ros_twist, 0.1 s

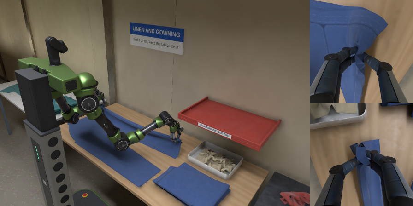R 626 -489 114, 8 -21 -98, -100 0 -8, 0, tips 0 -4 144, 12 10 146, -12 10 146. L 594 399 100, 8 0 -100, 100 1 8, 0, tips 0 3 145, 12 -14 146, -12 -12 147. Base. Camera -567 -1325 1107, 68 60 -43, 67 -74 1

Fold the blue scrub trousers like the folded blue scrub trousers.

right_twist: {linear: {x: -0.088, y: 0.001, z: 0.091}, angular: {x: 0.01, y: -0.10, z: -0.02}}
right_gripper: {position: 0.000}
right_thumb: {thumb_x: 0.000, thumb_y: 0.000, thumb_z: 0.000}
right_index: {index_x: 0.000, index_y: 0.000, index_z: 0.000}
right_middle: {middle_x: 0.000, middle_y: 0.000, middle_z: 0.000}
left_twist: {linear: {x: -0.071, y: -0.001, z: 0.063}, angular: {x: 0.00, y: -0.12, z: 0.00}}
left_gripper: {position: 0.000}
left_thumb: {thumb_x: 0.000, thumb_y: 0.000, thumb_z: 0.000}
left_index: {index_x: 0.000, index_y: 0.000, index_z: 0.000}
left_middle: {middle_x: 0.000, middle_y: 0.000, middle_z: 0.000}
cmd_vel: {linear: {x: 0.000, y: 0.000}, angular: {z: 0.00}}
